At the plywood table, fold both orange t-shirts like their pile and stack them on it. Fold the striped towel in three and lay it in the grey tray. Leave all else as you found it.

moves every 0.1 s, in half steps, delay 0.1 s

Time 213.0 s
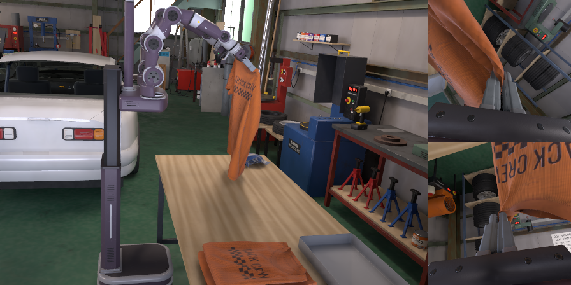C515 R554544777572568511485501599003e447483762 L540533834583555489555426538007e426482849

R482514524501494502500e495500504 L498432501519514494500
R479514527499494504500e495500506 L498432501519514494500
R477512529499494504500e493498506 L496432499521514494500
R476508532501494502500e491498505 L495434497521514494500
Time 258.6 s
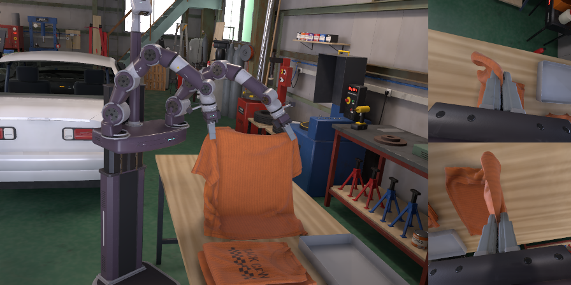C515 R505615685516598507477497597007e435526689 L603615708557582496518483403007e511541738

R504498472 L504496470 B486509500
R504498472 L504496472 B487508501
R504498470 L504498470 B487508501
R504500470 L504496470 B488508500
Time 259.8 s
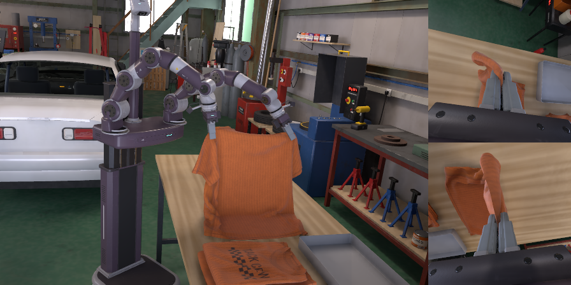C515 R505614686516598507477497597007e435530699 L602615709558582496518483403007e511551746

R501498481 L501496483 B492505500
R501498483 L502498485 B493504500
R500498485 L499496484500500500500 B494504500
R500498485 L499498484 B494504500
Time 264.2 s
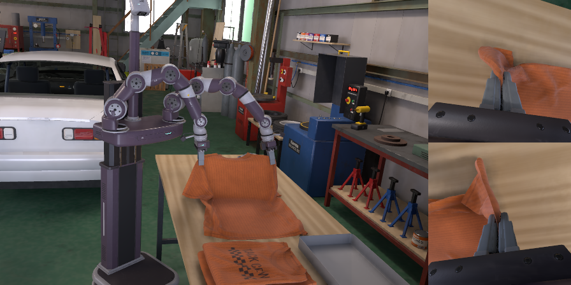C515 R494666739507600501477501597007e450550731 L590666762525597494521488403007e522565775

R487546541501500502500 L489544541505500509500
R487546541501500504500 L489544541505500509500
R487546541 L486544539505500509500
R486546539501500502500 L486544539503500510500
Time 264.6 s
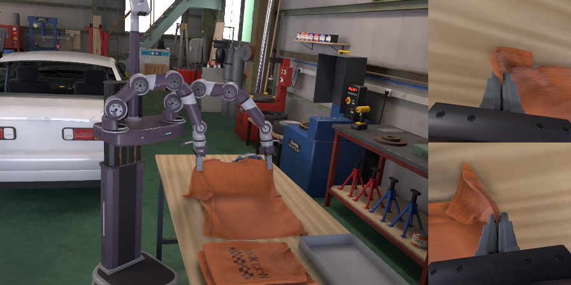C515 R491676748504600501477500597007e453558737 L588676771517598497522493403007e525572779

R486546539501500502500 L488544539503500510500
R486546539501498504500 L489546541503500510500
R488546539 L488546539503500510500
R488544537499500502500 L488544537503500510500
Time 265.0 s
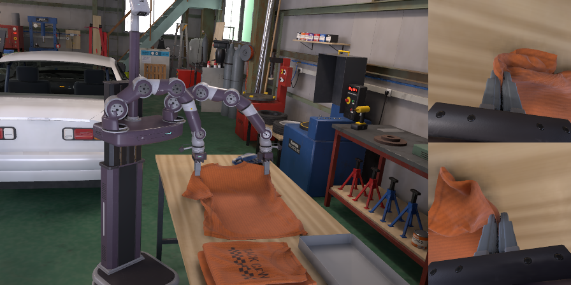C515 R489687756502600500477500597007e455567744 L586687780509600499523497403007e528581783

R488536531 L490536530502500508500
R492526521501500502500 L494524523501500504500
R495512512 L495510510501500502500
hold
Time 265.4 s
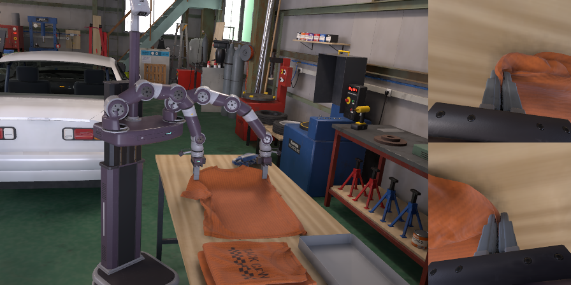C515 R488695762500600499477500597007e456576749 L585695785504600500523499403007e530590787

hold
hold
L498498501
hold
hold
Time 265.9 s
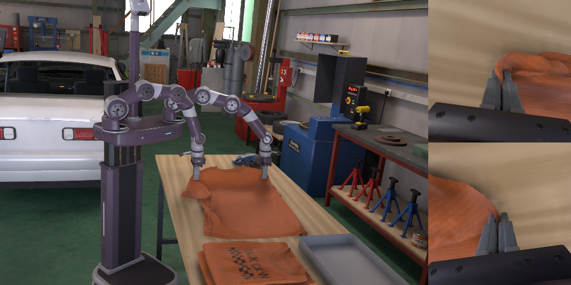C515 R488695763500600500477500597007e456576750 L584695785504600500523499403007e530590787

hold
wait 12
R497498497 L498496499
R498498492 L496496495 B498502500
R499498488 L497496488 B496504500
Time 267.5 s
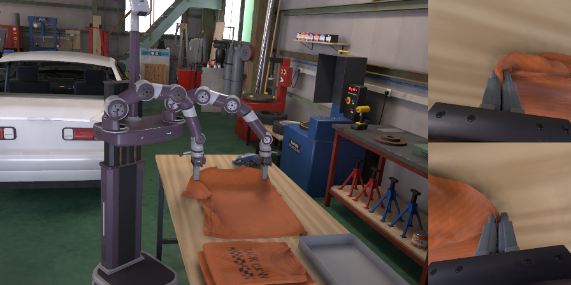C515 R488695763500600500477500597007e456576749 L584695785504600500523499403007e530590787

R498498486 L496498485 B495506500
R496498480 L496498480 B493508500
R497498474 L497498474 B491509500
R496498472 L498496471 B491510500
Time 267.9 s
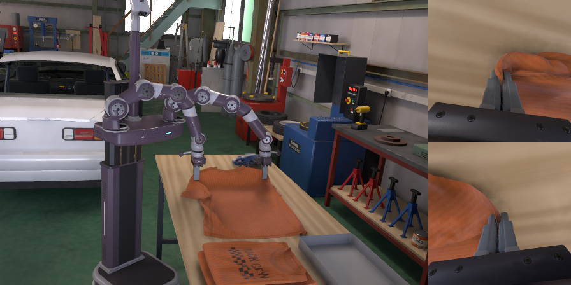C515 R488695762500600500477500597007e457575751 L584695785504600500523499403007e530590788

R496498472 L497496470 B491511501
R498500471 L497498470 B490511501
R498500471 L497498474 B491510500
R497498476 L495496476 B492509500
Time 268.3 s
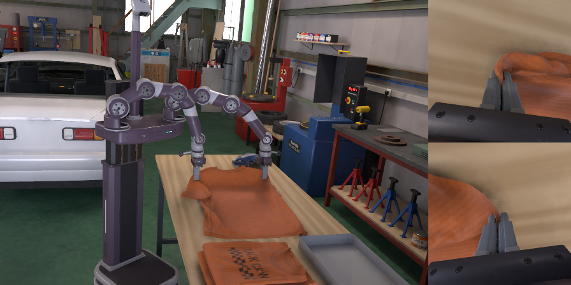C515 R488695762500600500477500597007e458575753 L585695785504600500523499403007e530591791

R498496478 L496496478 B493508500
R497498482 L497498482 B494506500
R497498488 L497498488 B496504500
hold
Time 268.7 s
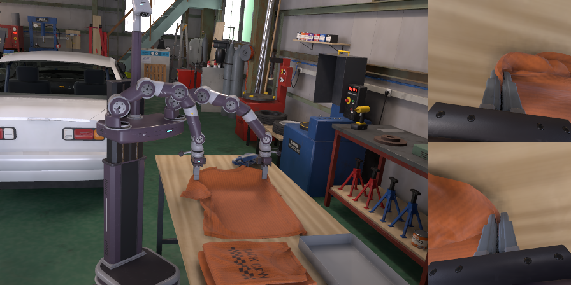C515 R488695762500600500477500597007e459574754 L584695785504600500523499403007e530591792

hold
hold
hold
R496504507 L494502508
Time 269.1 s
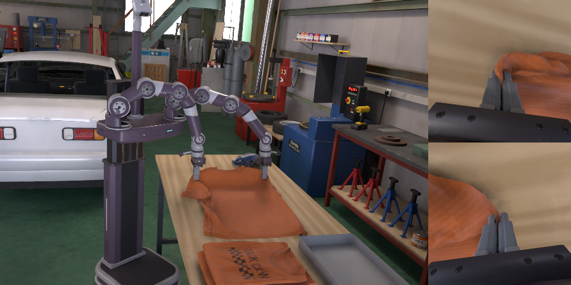C515 R488694762500600500477500597007e459574755 L584695785504600500523499403007e530591793

R494510516 L492508517501500502500
R492516521 L492514523
R491518526 L491518526501500502500
R489520528 L491518528501500502500
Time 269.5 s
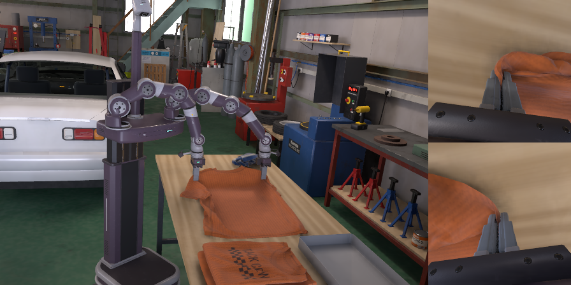C515 R487697765500600500477500597007e459576757 L583697788503600500523499403007e530593794

R491520526 L491518528501500504500
R492518521 L492514521
R494512514 L494510514501500502500
R494504508 L496504507
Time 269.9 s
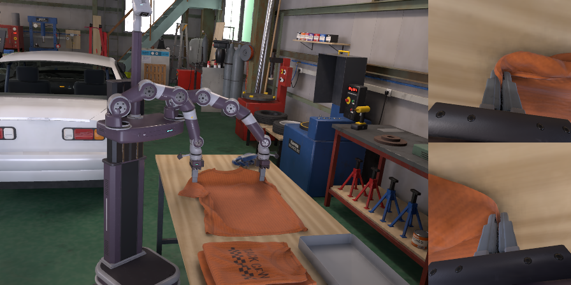C515 R486702771500600500477500597007e458580761 L582701794500600500523500403007e530597797

hold
hold
hold
hold
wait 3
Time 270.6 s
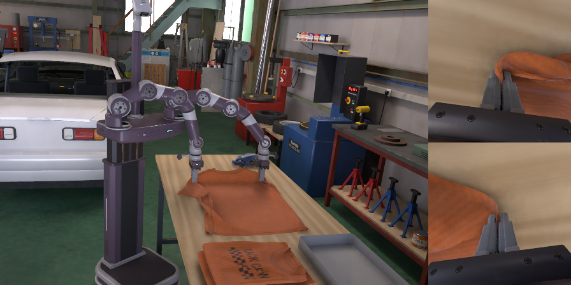C515 R485702772500600500477500597007e458581762 L582702795500600500523500403007e530598798

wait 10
R499500502500500500503 L497498503500500500503
R497500505500500500512 L497498505500500500512
R495498506 L495498506
R497498505502500499509 L495496506500498500509
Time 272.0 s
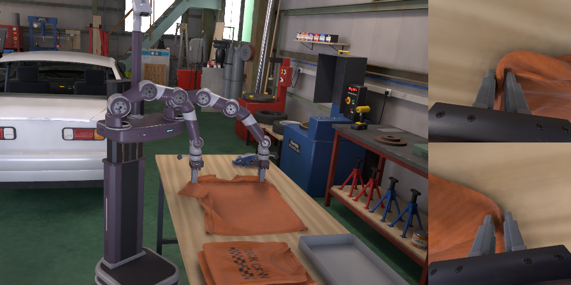C515 R485703772500600500477500597019e458582762 L582702795500600500523500403019e530598798

R497498505 L495496506
R497498503
L496498501
hold
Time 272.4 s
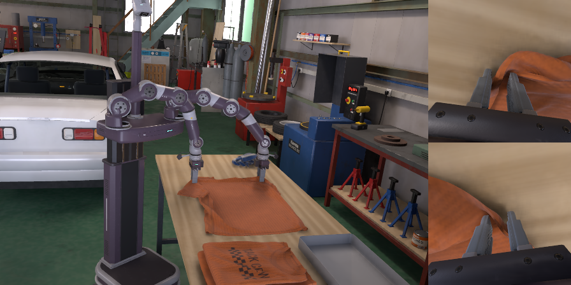C515 R485702773500600501477499597028e458581762 L582703796500600500524500403028e530598799

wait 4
L497496503
hold
hold
L498498499
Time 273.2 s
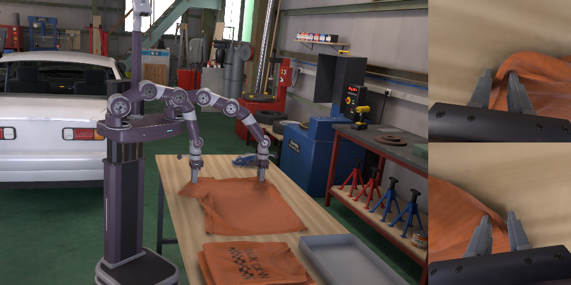C515 R485702773500600501477499597028e458581762 L582702797500600500524500403028e530597799

hold
hold
hold
B499501500
hold
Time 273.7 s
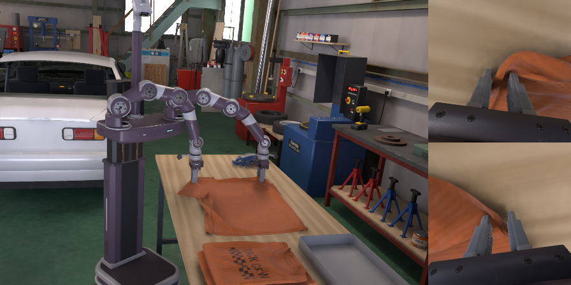C515 R485702773500600501477499597028e458581762 L582703797500600500524500403028e530598799

B498501500
B498501500
B498502500
B497502500
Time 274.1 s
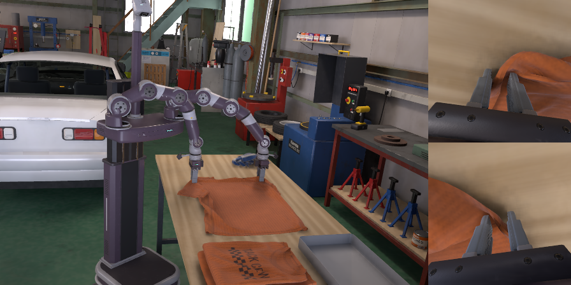C515 R485702774500600501477499597028e458581763 L581703798500600500524500403028e530598800

B497502500
B497502500
B497502500
B496502500
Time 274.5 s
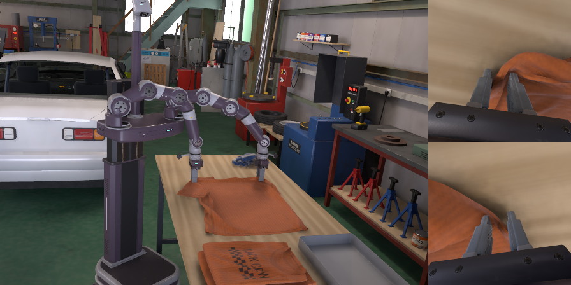C515 R485702776500600501477499597028e457581765 L581703799500600500524500403028e530598802

B496502500
B496503500
B496503500
B496503500
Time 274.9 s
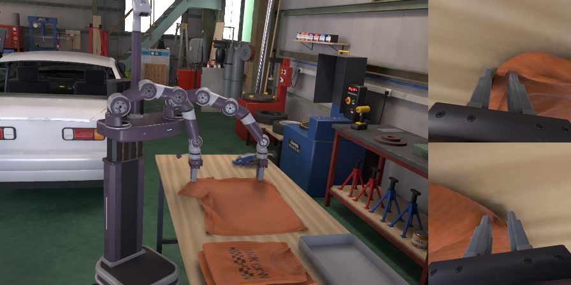C515 R484702778500600501477499597028e457581767 L581702801500600500524500403028e529598803

B496503500
B495503500
B495503500
B496503500
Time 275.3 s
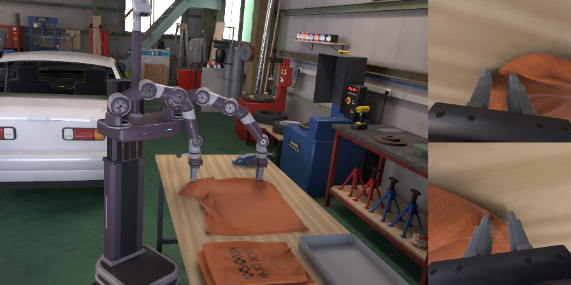C515 R484703780500600501477499597028e456581769 L580703803500600500524500403028e529598806

B496503500
B496502500
B496502500
B496503500
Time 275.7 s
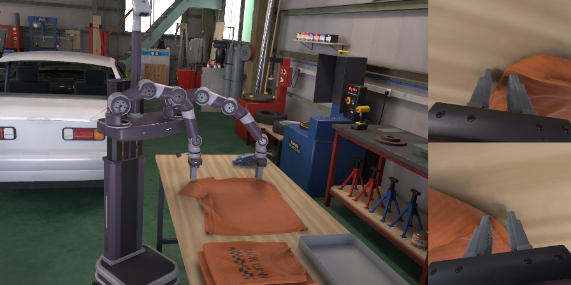C515 R483703782500600501477499597028e456581771 L580703805500600500524500403028e528598808

B496503500
B496503500
B496502500
B496502500
